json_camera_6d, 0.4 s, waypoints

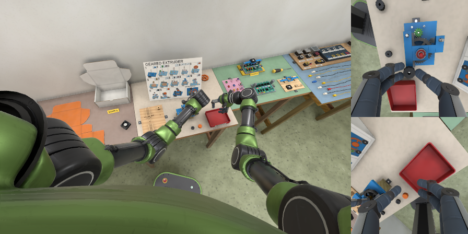R 275 -57 959, -19 35 92, 88 47 0, 33, tips 0 -26 146, 12 24 147, -12 24 147. L 121 -45 969, 0 48 88, -9 -87 48, 21, tips 0 20 144, 12 -18 145, -12 -19 146. Base. Head 13 63. Camera 964, 0 -45 -89
{"right": {"position": [0.275, -0.057, 0.959], "rotation": [0.435, -0.806, 0.402, 0.880, 0.475, 0.000], "gripper": 0.033, "thumb": [0.000, -0.026, 0.146], "index": [0.012, 0.024, 0.147], "middle": [-0.012, 0.024, 0.147]}, "left": {"position": [0.121, -0.045, 0.969], "rotation": [-0.996, 0.079, -0.042, -0.089, -0.873, 0.480], "gripper": 0.021, "thumb": [0.000, 0.020, 0.144], "index": [0.012, -0.018, 0.145], "middle": [-0.012, -0.019, 0.146]}, "base": [0.000, 0.000, 0.000], "head": [0.223, 1.104]}

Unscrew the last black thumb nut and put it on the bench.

{"right": {"position": [0.276, -0.057, 0.959], "rotation": [0.435, -0.806, 0.402, 0.880, 0.475, -0.001], "gripper": 0.033, "thumb": [0.000, -0.026, 0.146], "index": [0.012, 0.024, 0.147], "middle": [-0.012, 0.024, 0.146]}, "left": {"position": [0.120, -0.046, 0.969], "rotation": [-0.873, -0.435, 0.220, 0.487, -0.768, 0.416], "gripper": 0.006, "thumb": [0.000, 0.007, 0.140], "index": [0.012, -0.008, 0.143], "middle": [-0.012, -0.006, 0.142]}, "base": [0.000, 0.000, 0.000], "head": [0.221, 1.101]}
